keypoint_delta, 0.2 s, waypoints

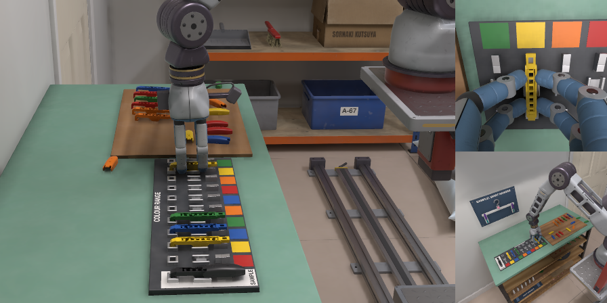R -54 483 1119, 5 100 0, 9 0 -100, 7, tips 18 -11 146, 18 12 146, -18 11 147, -18 -12 147. Base. Camera 511, 1 38 92, 100 -2 0

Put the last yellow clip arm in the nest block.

R500502500500499492499499506t500506498i500491497m500489496r500511496 B500500500
